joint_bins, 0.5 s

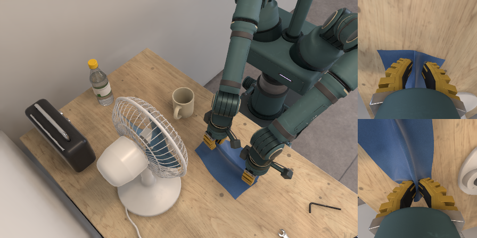R joints -38 63 -20 74 -6 48 129, 621 93 73, 12 -2 -99, 98 -15 12, 5. L joints 13 45 9 87 -35 50 -71, 620 252 57, 3 0 -100, 100 4 3, 22. Torso joints 148. Camera 1045 371 965, -38 -40 -83, -70 72 -3

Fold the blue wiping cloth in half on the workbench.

128 128 128 128 128 128 128 16 128 129 127 129 129 129 132 58 128
